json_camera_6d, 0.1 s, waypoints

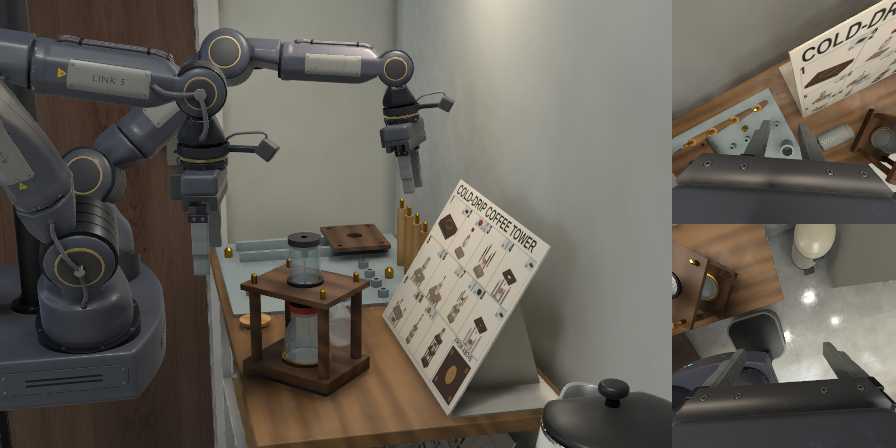R -175 38 1352, 1 96 29, -1 29 -96, 110. L 146 -76 1883, 16 96 22, -36 27 -90, 39. Base. Camera 712, -1 -96 -28
{"right": {"position": [-0.175, 0.038, 1.352], "rotation": [1.000, -0.003, -0.014, -0.012, 0.287, -0.958], "gripper": 0.110}, "left": {"position": [0.146, -0.076, 1.883], "rotation": [0.920, -0.069, -0.387, -0.357, 0.265, -0.896], "gripper": 0.039}, "base": [0.000, 0.000, 0.000]}

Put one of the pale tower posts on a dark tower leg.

{"right": {"position": [-0.175, 0.038, 1.352], "rotation": [1.000, -0.003, -0.013, -0.012, 0.286, -0.958], "gripper": 0.110}, "left": {"position": [0.177, -0.051, 1.939], "rotation": [0.922, -0.089, -0.377, -0.342, 0.270, -0.900], "gripper": 0.039}, "base": [0.000, -0.001, 0.000]}
